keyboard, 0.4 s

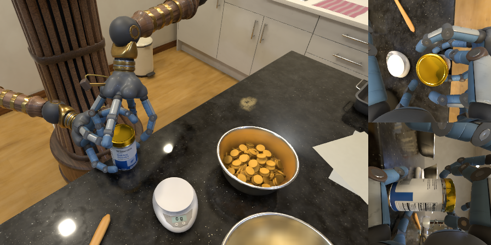R -163 593 531, 88 2 -48, -33 -71 -63, 139, tips 0 -79 179, 80 0 179, 0 80 179, -79 0 179. L -156 547 532, -3 87 -50, -100 0 7, 102, tips 0 62 179, 146 0 158, 0 -60 178, -145 0 158. Camera 672, 3 68 73, 100 -4 0

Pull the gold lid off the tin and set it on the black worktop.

R> a2 f1 s1 index -2 0 0 L> s2
